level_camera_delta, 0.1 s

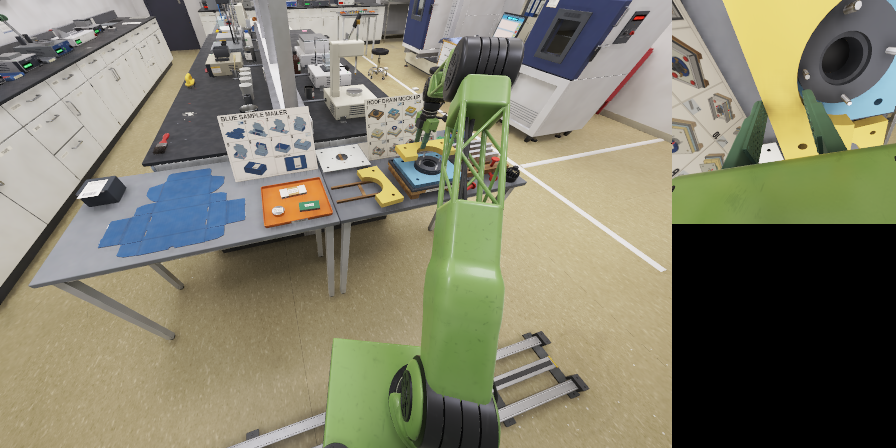R 406 565 1007, 0 100 0, 27 0 -96, 46. Base. Head 5 49. Camera 704, 0 75 66, 100 0 0

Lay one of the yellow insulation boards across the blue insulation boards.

R500503500500500500491 B500500500
